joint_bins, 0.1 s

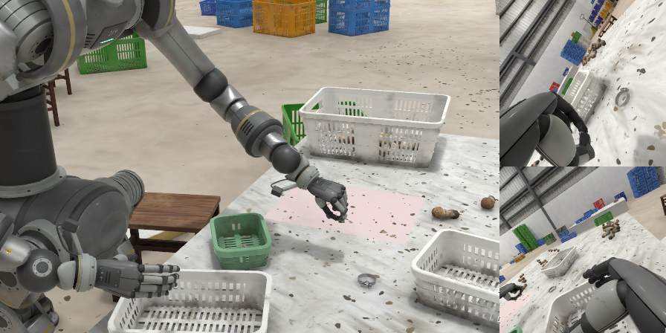R joints 9 51 -8 107 -11 24 117, 510 -227 207, 17 92 -35, 98 -19 -2, 81, tips 13 -10 103, 18 89 104, 3 90 105, -11 90 102, -24 88 86. L joints 64 41 -46 81 -16 -16 47, 752 250 99, 41 11 -90, -83 45 -33, 0, tips 14 -31 90, 16 -42 92, 6 -37 53, -9 -35 47, -18 -35 43. Torso joints 26. Camera 1032 -1053 791, -34 86 -38, 93 35 -3

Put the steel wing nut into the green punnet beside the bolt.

128 128 128 128 128 128 128 255 128 128 128 128 128 128 128 128 128 128 128 128 128 128 128 108 128 143 142 120 126 130 0 128 128 128 128 128 128 128 128 128 128 128 128 128 128 128 128
